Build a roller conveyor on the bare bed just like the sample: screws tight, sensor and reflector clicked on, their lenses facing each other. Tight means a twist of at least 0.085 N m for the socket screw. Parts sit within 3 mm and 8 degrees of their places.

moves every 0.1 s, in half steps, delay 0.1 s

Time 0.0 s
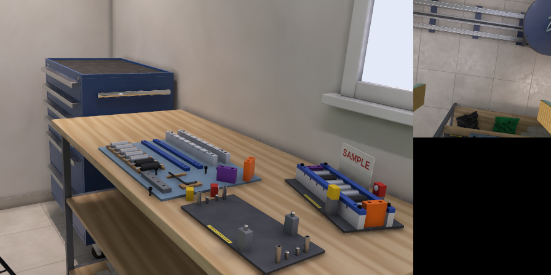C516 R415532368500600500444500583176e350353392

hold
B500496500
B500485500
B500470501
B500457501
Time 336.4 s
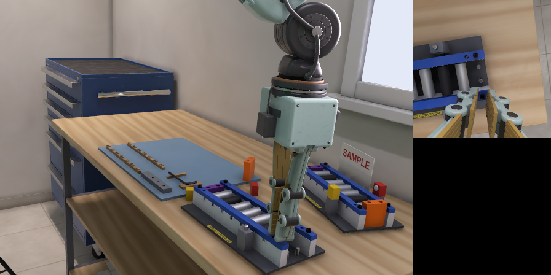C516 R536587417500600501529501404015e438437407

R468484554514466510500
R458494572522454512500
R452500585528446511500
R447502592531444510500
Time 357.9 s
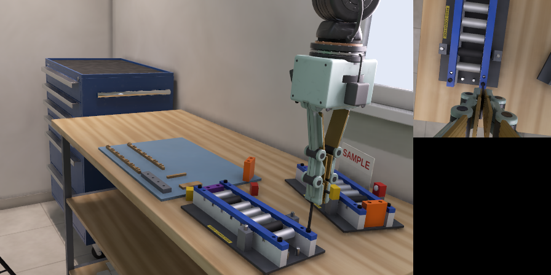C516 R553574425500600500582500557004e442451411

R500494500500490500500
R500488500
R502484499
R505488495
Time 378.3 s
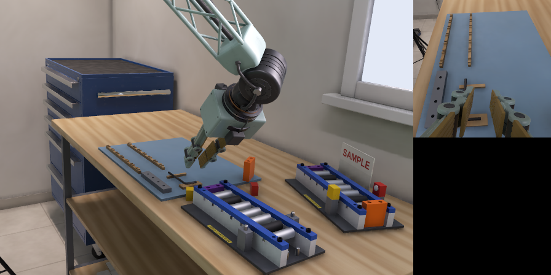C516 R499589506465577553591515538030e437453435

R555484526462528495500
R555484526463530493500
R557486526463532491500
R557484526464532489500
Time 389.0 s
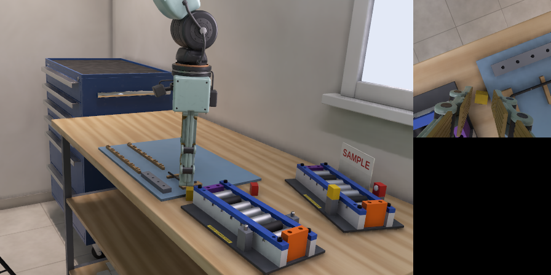C516 R490592485500600500492500600036e419420453

R500542500
R500532500
R500514500
R500506500
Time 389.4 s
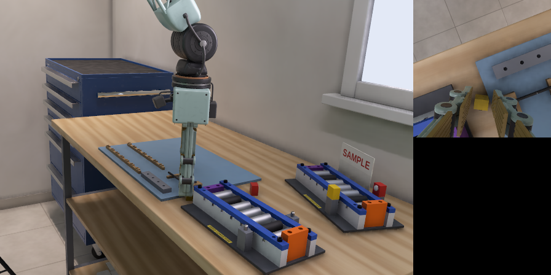C516 R490599485500600500492500600036e421425454

hold
R500500500500500500476
hold
hold
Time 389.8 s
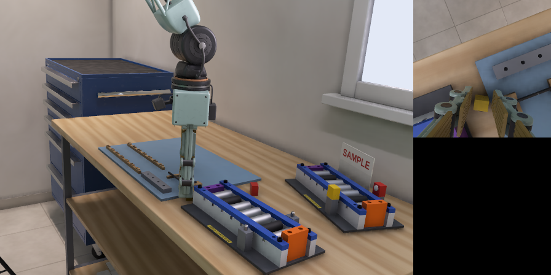C516 R490600485500600500492500600036e421425454

hold
hold
hold
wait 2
R500480500
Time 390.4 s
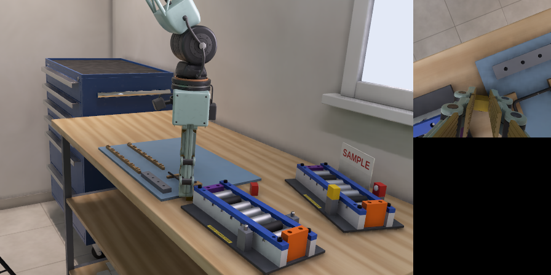C516 R490600485500600500492500600023e421425454

R500454498
R505418487500498500500
R515400473500494500500
R525406446500488502500
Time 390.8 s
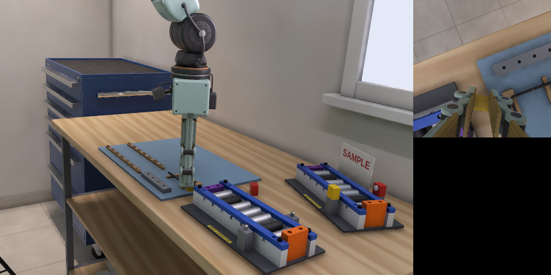C516 R491588483501600500491500600023e417413450

R537428425499482504500
R551462401499476504500
R559486385500472502500
R563502375500470500500
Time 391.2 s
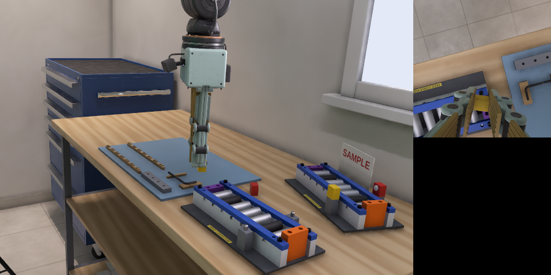C516 R499575466500600500476500597023e420409436

R563508375498470500500
R561510377497470497500
R558512380497472497500
R550518397497476497500
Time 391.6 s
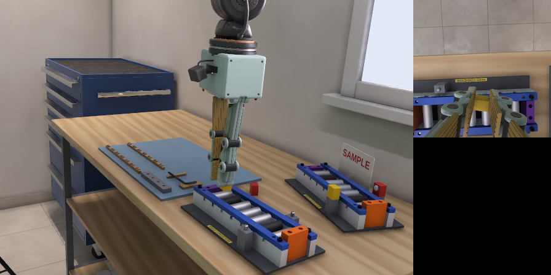C516 R511576444499600501458499591023e426413424

R540526419499482498500
R524534452497488497500
R511528480
R503518497
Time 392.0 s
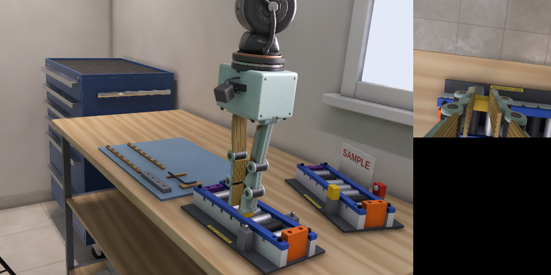C516 R520581426498600501445498584023e431420413

hold
hold
hold
R498508500
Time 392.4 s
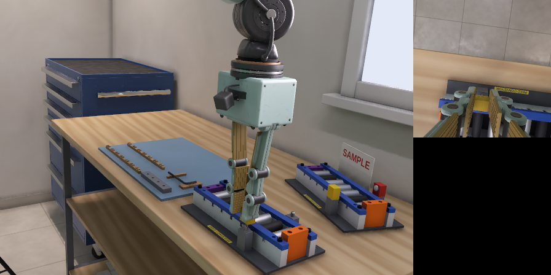C516 R520583426500600500445500584023e432421413

R498512500502498499500
R498514500
R498510500
R500510500
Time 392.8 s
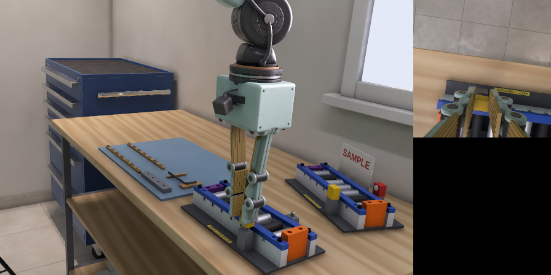C516 R519585426501600501444500583023e432422413

R502510500
R502508500
R500504500
hold
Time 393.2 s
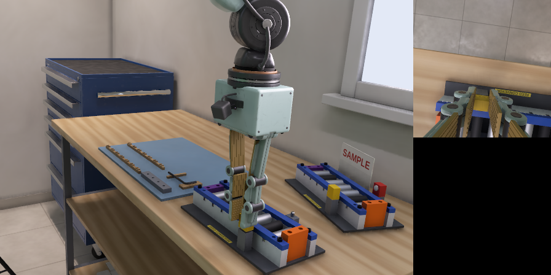C516 R520587426501600500444500583023e432423413

hold
hold
R500508502
R500516500
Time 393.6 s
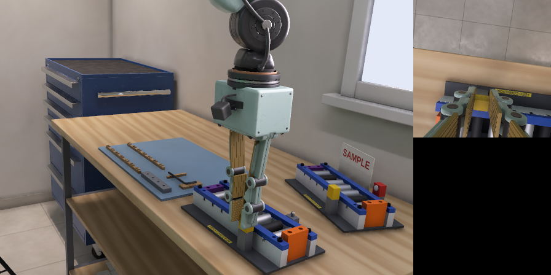C516 R520587426501600499444501583023e432423413

R500522500
R500526500
R500526500
hold
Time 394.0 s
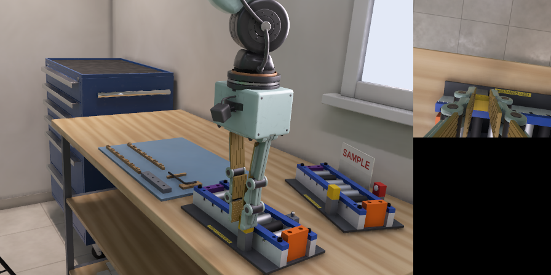C516 R520587425502600501444500583023e433423413

hold
R500518500
R500510500
R500502500
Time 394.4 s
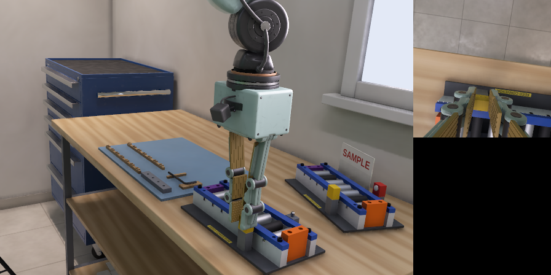C516 R520587425502600501444500583023e432423413

R500496500
hold
hold
R500500500500500500500
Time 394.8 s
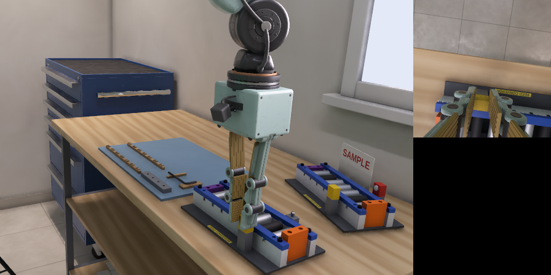C516 R520587425501600501444500583023e432423413

hold
hold
hold
R500500500500500500511
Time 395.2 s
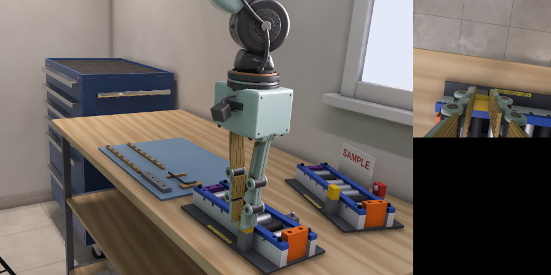C516 R520587425501600501444500583023e432423413

hold
hold
hold
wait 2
R500478500
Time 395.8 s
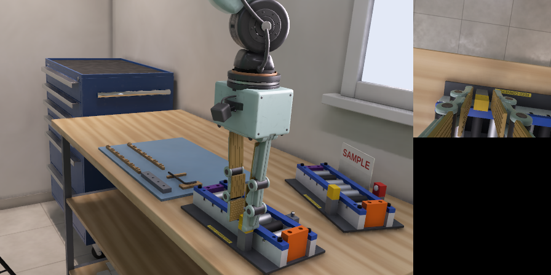C516 R520587425501600501444500583034e432423413

R501458506500502502500
R505456524500506502500
R511476546500510502503
R517500580500516502503
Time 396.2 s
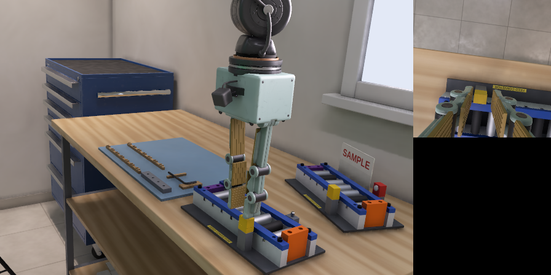C516 R520580429501600501447500585034e431419415

R520510612500522500500
R524520631498524500500
R526520636498526500500
R528520637500528500500
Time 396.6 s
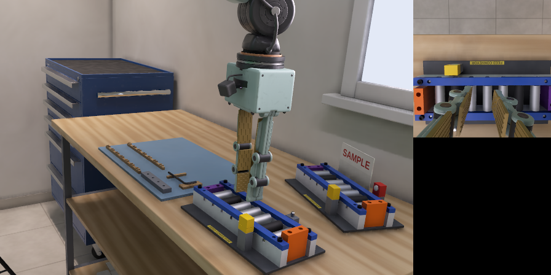C516 R525582452500600500461500592037e432431431

R528520637502528499500
R526520636503526497500
R527520634503526497500
R524524619503522497500
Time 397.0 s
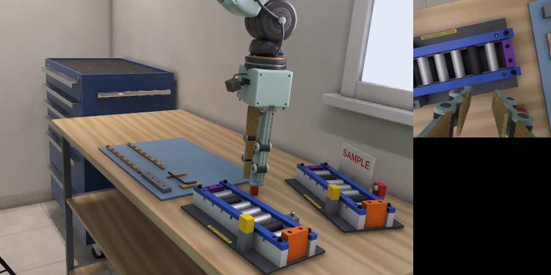C516 R530585480499600499480501598037e433450448

R519526597503518497500
R514526561503512497500
R509528529503506497500
R506520510
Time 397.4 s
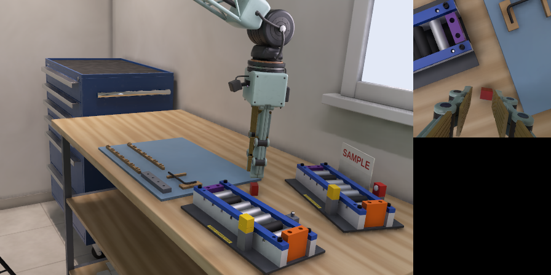C516 R533589497499600498492502600037e432464455

hold
R502500500
hold
R500504500
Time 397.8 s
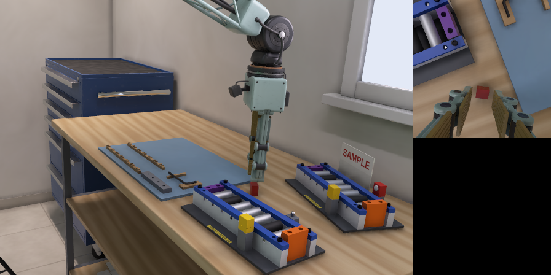C516 R534592498500600499492501600037e433466456

R500520500
R500538500502502500500
R500546500
R500538500
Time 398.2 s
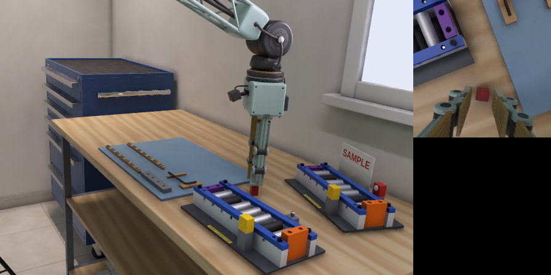C516 R534597498500600500493500600037e433471455

R498522500
R500508500
hold
R500498500500500498475
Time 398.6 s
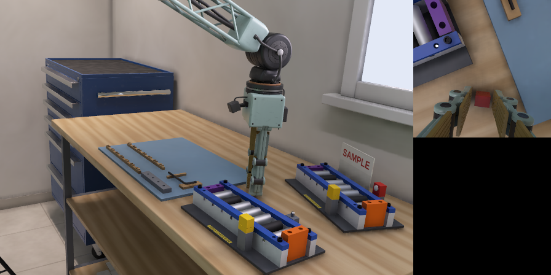C516 R534601498500600500493500600037e433472455

hold
hold
hold
hold
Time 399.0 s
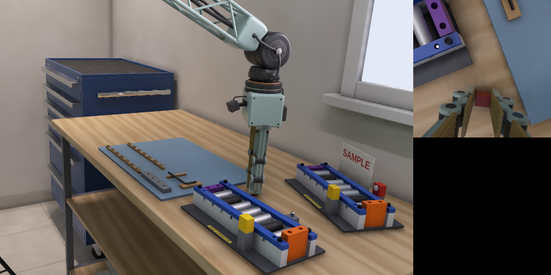C516 R534601498501600500493500600023e433471455

hold
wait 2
R500482500
R500464498500502500500
R502454490500514502500
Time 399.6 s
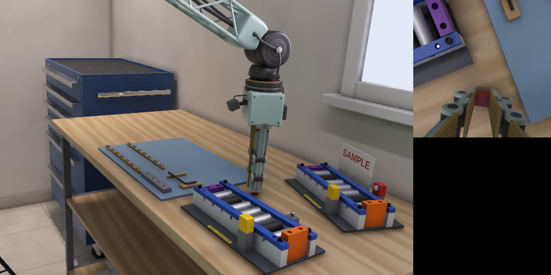C516 R534599498501600501493499600023e433470455

R505464479500530502500
R511474462500552502500
R513478446500572502500
R515484438500584502500
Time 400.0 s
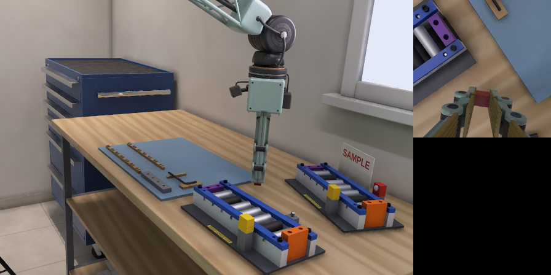C516 R536591491500600500530500596023e434462451

R516484436500588502500
R516480434500590500500
R517482432500592500500
R517482432498592500500
